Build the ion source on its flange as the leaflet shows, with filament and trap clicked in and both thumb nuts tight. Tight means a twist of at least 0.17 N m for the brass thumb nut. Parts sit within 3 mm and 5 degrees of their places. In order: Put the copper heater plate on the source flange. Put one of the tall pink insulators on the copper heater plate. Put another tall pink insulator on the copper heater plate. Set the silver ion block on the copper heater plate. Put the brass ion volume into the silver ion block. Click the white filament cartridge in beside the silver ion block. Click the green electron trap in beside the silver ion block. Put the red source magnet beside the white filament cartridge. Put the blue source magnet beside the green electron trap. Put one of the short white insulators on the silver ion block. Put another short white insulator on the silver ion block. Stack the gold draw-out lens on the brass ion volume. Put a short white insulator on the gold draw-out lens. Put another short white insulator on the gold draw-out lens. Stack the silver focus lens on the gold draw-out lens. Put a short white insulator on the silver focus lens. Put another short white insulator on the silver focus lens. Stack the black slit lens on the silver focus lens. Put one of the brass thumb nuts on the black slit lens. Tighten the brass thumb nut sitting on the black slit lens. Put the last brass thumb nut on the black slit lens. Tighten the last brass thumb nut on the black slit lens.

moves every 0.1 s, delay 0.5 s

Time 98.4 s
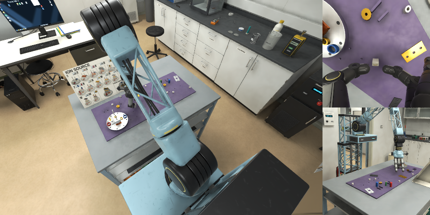C552 R451714427500600500519500598030t500472658i530625657m500526660r470622660e463549364

R501520499
R500514500
R500507499
R501503499
hold
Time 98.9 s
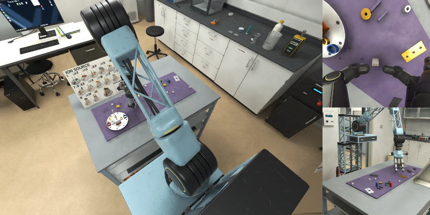C552 R450716427500600500519500598030t500472658i530625657m500526660r470622660e462551366

Rt500503500m500498500r500503497
Rt500507500m500495500
Rt500506500
Rm500495500
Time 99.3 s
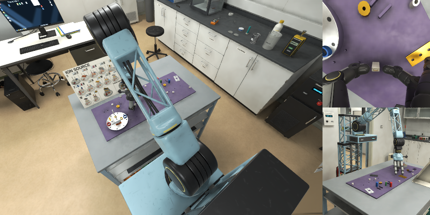C552 R451722427500600500519500598030t500472658i530625657m500526660r470622660e462553368

Rt500502500m500495500
Rt500502500m500495500
Rt500498500m500499500
Rt500503497i500497503m500493496r500502498
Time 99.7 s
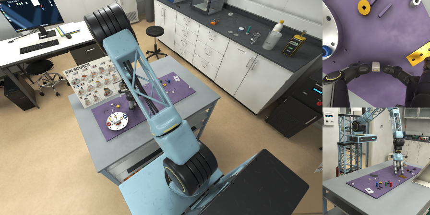C552 R451722427500600500519500598024t500476658i530625657m500523660r470621660e462553368

Rt500508495i500493506m500486492r500498501
Rt500512493i500493506m500481489r500495504
Ri500492506m500483490r500494505
Rt500512495i500492506m500482491r500495503
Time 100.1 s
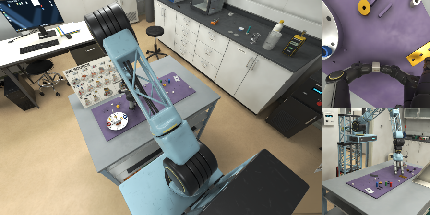C552 R451721427500600500519500598017t500478658i530625657m500518660r470621660e462553368

Rt500512495i500492506r500496502
Ri500492505r500497502
R500497500i500492505m500481490r500492505
R500493500i500492505
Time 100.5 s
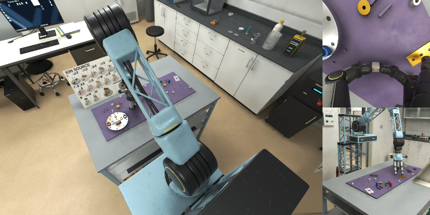C552 R451722427500600500519500598014t500479656i530618662m500516659r470614666e462553368

R500485500i500492505r500495503
R500475500r500497501
R496464496500497500500
R489457488500493500500i500499500r500498501
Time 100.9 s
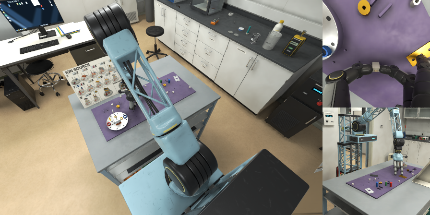C552 R451722427500600500519500598013t500480657i530608670m500517659r470609669e462553368

R481459477500488500500r500496502
R472468469500484500500e496476466
R468477464499481499500i500497501
R466481462499480499500
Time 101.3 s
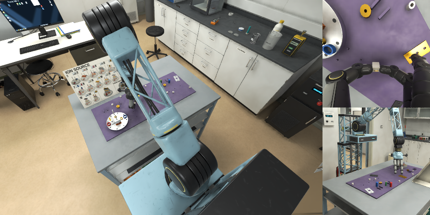C552 R451714427500600500519500598013t500480657i530600675m500517659r470601674e463547363

R467482462499480500500i500496501m500481489r500498501
R468482462500480500500
R468483464500481500500
R469484465499482500500
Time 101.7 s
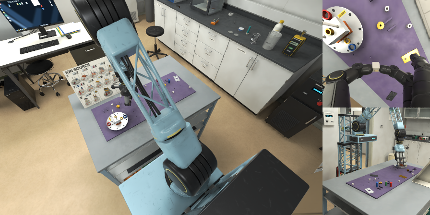C552 R442699417499600501501499600013t500480657i530599675m500517659r470598675e463536349

R472487470499484500500
R476490474499486500500
R481498479500489500500
R487507485500493500500
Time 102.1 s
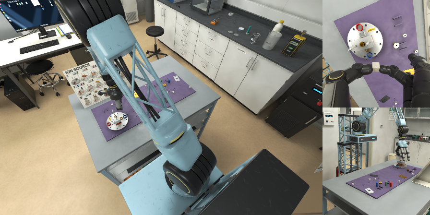C552 R428692402500600501473499596013t500480657i530594676m500517659r470596676e462530338

R493514492500496500500
R497515497499498500500
R500511499
hold
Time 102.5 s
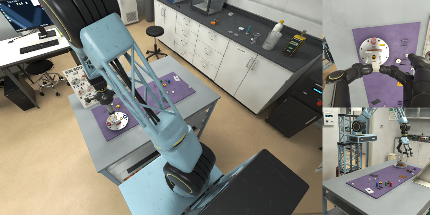C552 R418687390500600500453500588013t500480657i530594676m500517659r470596676e461527332

hold
R500500500
hold
hold
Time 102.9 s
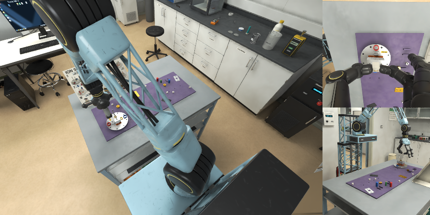C552 R415692387500600500448500585013t500480657i530594676m500517659r470596676e458530334

hold
R500503500502500502500
R500507500503500504500
R501514500503500504500
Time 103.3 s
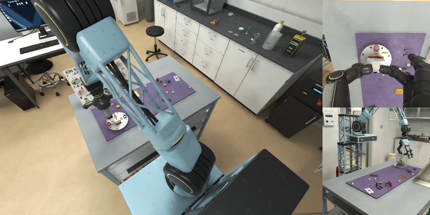C552 R415693387500600500448500585013t500480657i530594676m500517659r470596676e458530334

R501520500502500503500
R500527500
R500530500500500501500
R500530500
R500526500
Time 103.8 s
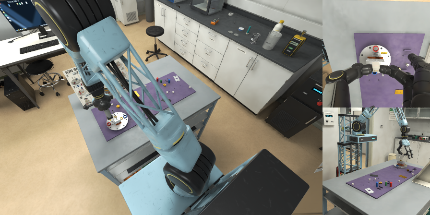C552 R415695387497600502448496585013t500480657i530594676m500517659r470596676e459531335

R500520500
R501514500
R500507500
R500503500
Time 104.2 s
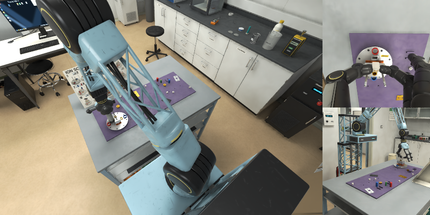C552 R415706387495600503448495585013t500480657i530594676m500517659r470596676e454537342

hold
hold
hold
hold
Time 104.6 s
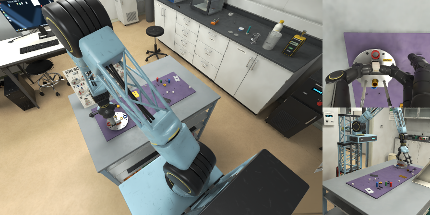C552 R415714387495600503448494585013t500480657i530594676m500517659r470596676e452541345

hold
hold
hold
R501500499
hold
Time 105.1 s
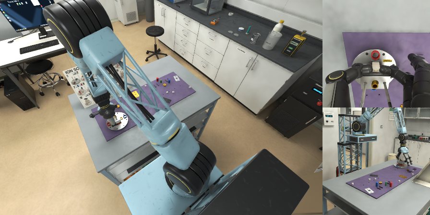C552 R415714387494600503448494585013t500480657i530594676m500517659r470596676e452541345

R501501499
R501502500
R501503501
R501502501
R501502500
R500502500
R500502500
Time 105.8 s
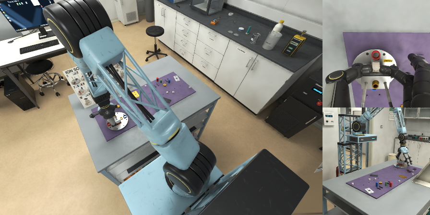C552 R415714387494600503448494585013t500480657i530594676m500517659r470596676e452542345

hold
hold
hold
hold
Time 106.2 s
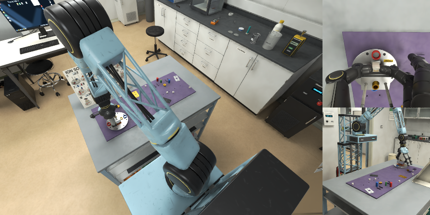C552 R415715387495600503448494585013t500480657i530594676m500517659r470596676e452542346

R500503500
R500505500
R500506500
R500506500
R500507500
R500508500
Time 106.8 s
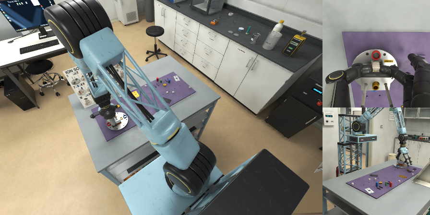C552 R415715387495600503448494585013t500480657i530594676m500517659r470596676e452542346

hold
hold
hold
R500503500
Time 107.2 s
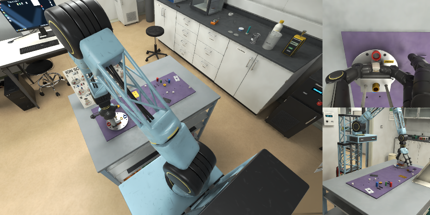C552 R415717387495600503448494585013t500480656i530594676m500517659r470596676e451543347

R500501500
R500499500
R500498500
hold
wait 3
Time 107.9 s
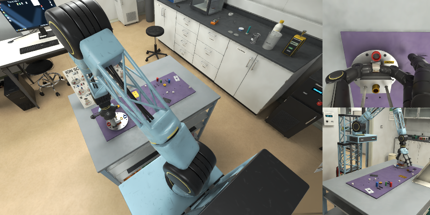C552 R415717387495600503448494585013t500480657i530594676m500517659r470596676e451543347

hold
R501501500
R501502500t500508497m500485492
Rt500503499m500494498
Rt500499500m500499500
Rm500501500
Rt500499500
Rt500499500
R500501500t500497500i500502499m500503500r500502499
Rt500494501i500511495m500506500r500511494
Rt500493501i500520489m500507500r500517490
Rt500496501m500504500r500516490
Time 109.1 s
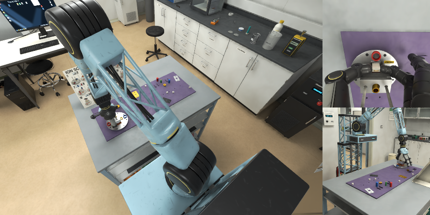C552 R415717387495600503448494585017t500478657i530594676m500519659r470596676e451543347

Ri500515490m500501501r500516489
Rt500500501i500511492r500513490
R500497500i500509493
R500488500t500501500i500506495r500504497
R500476500r500505496
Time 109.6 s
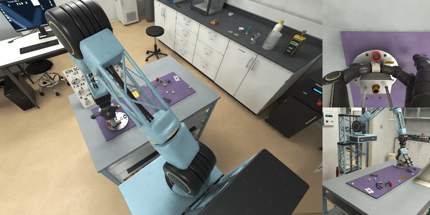C552 R415717387495600503448494585029t500472657i530611667m500525659r470611668e451544347

R501461500r500503497
R502451501500499500500t500501500
R506449507500497500500r500501499
R512456514499493499500t500502500m500498500r500502498
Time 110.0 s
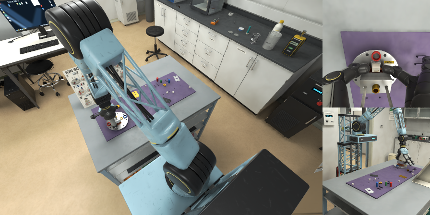C552 R415716387495600503448494585029t500472658i530623658m500525660r470621660e452542346

R520472526499489499500t500501500m500498499
R527488535499485499500t500504498i500496503m500493497r500500499e522497519
R531501540499482499500t500499500i500500499m500499500r500503497
R532508542500481499500t500502499i500499501m500496499r500502498
